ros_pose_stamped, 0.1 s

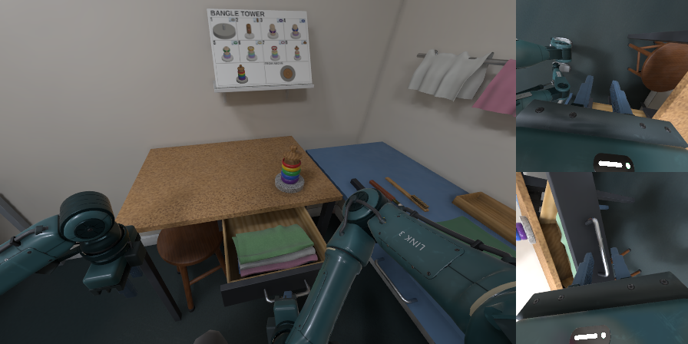R 304 -140 750, 68 -31 -67, -70 0 -71, 32. L 376 205 865, 0 2 -100, 100 0 0, 32. Base. Head -12 35. Camera 116 -18 1304, 80 -17 -57, -21 -98 0
right_pose: {position: {x: 0.3041, y: -0.1397, z: 0.7497}, orientation: {x: -0.602, y: 0.687, z: -0.370, w: 0.168}}
right_gripper: {position: 0.0323}
left_pose: {position: {x: 0.3761, y: 0.2045, z: 0.8653}, orientation: {x: -0.707, y: -0.707, z: -0.006, w: 0.008}}
left_gripper: {position: 0.0324}
base: {forward: 0.0000, left: 0.0000, turn_left: 0.000}
head: {pan: -0.208, tilt: 0.609}

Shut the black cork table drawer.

right_pose: {position: {x: 0.3116, y: -0.1433, z: 0.7427}, orientation: {x: -0.603, y: 0.689, z: -0.367, w: 0.166}}
left_pose: {position: {x: 0.3758, y: 0.2042, z: 0.8652}, orientation: {x: -0.707, y: -0.707, z: -0.005, w: 0.009}}
base: {forward: 0.0001, left: -0.0001, turn_left: 0.000}
head: {pan: -0.208, tilt: 0.611}
